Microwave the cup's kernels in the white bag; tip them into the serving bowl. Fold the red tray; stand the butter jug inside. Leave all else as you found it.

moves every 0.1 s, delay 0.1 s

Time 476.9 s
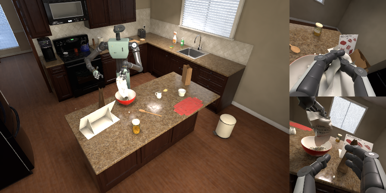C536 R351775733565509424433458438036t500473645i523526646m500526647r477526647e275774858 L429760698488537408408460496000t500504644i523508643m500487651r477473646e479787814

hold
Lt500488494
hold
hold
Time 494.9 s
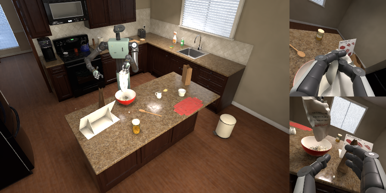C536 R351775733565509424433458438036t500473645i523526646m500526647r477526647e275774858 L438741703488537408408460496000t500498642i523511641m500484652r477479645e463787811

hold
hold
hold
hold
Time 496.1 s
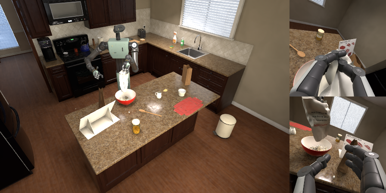C536 R351775733565509424433458438036t500473645i523526646m500526647r477526647e275774858 L438741703488537408408460496000t500498642i523511641m500484652r477479645e463787811

hold
hold
hold
hold
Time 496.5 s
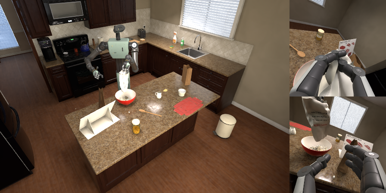C536 R351775733565509424433458438036t500473645i523526646m500526647r477526647e275774858 L438741703488537408408460496000t500498642i523511641m500484652r477479645e463787811

hold
hold
hold
hold
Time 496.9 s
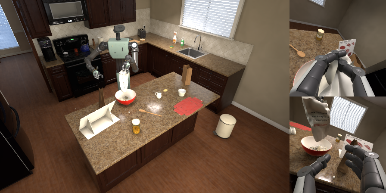C536 R351775733565509424433458438036t500473645i523526646m500526647r477526647e275774858 L438741703488537408408460496000t500498642i523511641m500484652r477479645e463787811

hold
hold
hold
hold
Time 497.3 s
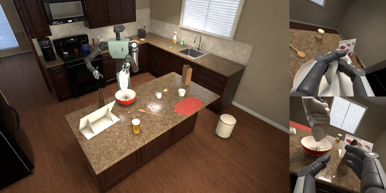C536 R351775733565509424433458438036t500473645i523526646m500526647r477526647e275774858 L438741703488537408408460496000t500498642i523511641m500484652r477479645e463787811

hold
hold
hold
hold
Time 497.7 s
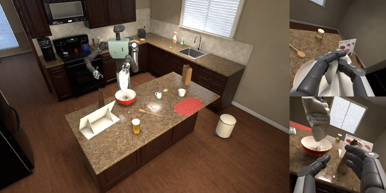C536 R351775733565509424433458438036t500473645i523526646m500526647r477526647e275774858 L438741703488537408408460496000t500498642i523511641m500484652r477479645e463787811

hold
hold
hold
hold
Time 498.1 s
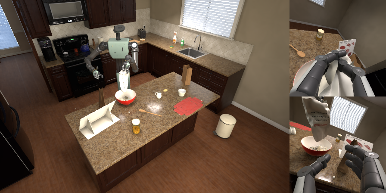C536 R351775733565509424433458438036t500473645i523526646m500526647r477526647e275774858 L438741703488537408408460496000t500498642i523511641m500484652r477479645e463787811

hold
hold
hold
hold
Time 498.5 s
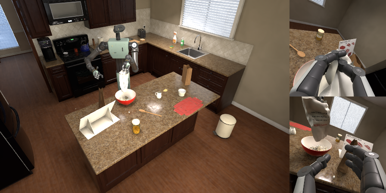C536 R351775733565509424433458438036t500473645i523526646m500526647r477526647e275774858 L438741703488537408408460496000t500498642i523511641m500484652r477479645e463787811

hold
hold
hold
hold
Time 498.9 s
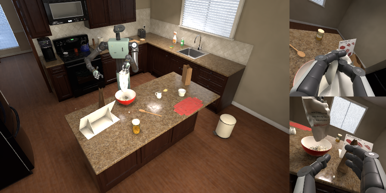C536 R351775733565509424433458438036t500473645i523526646m500526647r477526647e275774858 L438741703488537408408460496000t500498642i523511641m500484652r477479645e463787811

hold
hold
hold
hold
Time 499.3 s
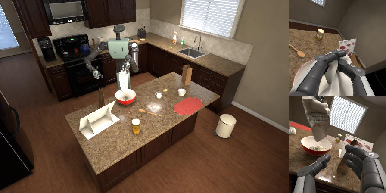C536 R351775733565509424433458438036t500473645i523526646m500526647r477526647e275774858 L438741703488537408408460496000t500498641i523511641m500484652r477479645e463787811

hold
hold
hold
hold
